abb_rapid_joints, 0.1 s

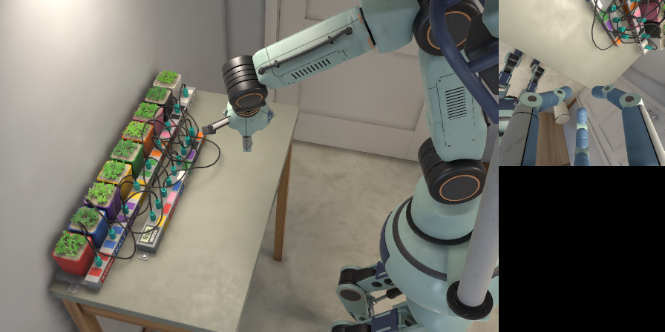R joints -14 3 106 -30 67 107, 413 -11 1091, 7 -42 -90, 16 -89 43, 36, tips 0 -26 147, 23 13 146, -22 13 147. Torso joints 250. Base. Camera 214 810 1909, 16 -65 -74, -97 -23 0
MoveAbsJ [-13.8,3.5,106.4,-30.1,66.7,106.8], vmax, fine, tool0;
g_MoveTo 36.1;
Set_thumb [0.0,-26.2,146.7];
Set_index [22.6,12.9,146.4];
Set_middle [-22.3,13.3,146.7];
Set_torso [249.7];
Set_base [0.0,0.0,0.0];

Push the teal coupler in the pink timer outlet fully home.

MoveAbsJ [-13.9,4.3,105.6,-30.1,66.6,106.5], vmax, fine, tool0;
g_MoveTo 33.4;
Set_thumb [0.0,-23.6,146.7];
Set_index [20.5,11.8,146.4];
Set_middle [-20.3,11.8,146.7];
